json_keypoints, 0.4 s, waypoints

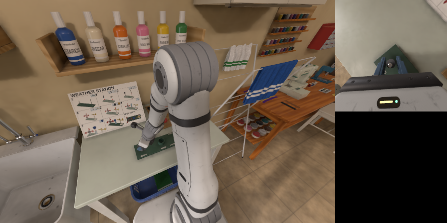R 437 121 51, 24 38 -89, 85 -53 0, 30. Base. Camera 3 120 660, 71 -27 -65, -36 -93 0
{"arm": {"points": [408.7, 75.1, 158.1, 416.0, 134.1, 50.9, 458.5, 107.4, 50.8]}, "base": [0.0, 0.0, 0.000]}

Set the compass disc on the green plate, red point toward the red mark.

{"arm": {"points": [402.1, 63.0, 188.9, 408.9, 121.3, 81.3, 451.4, 94.8, 81.3]}, "base": [0.1, -0.1, -0.001]}
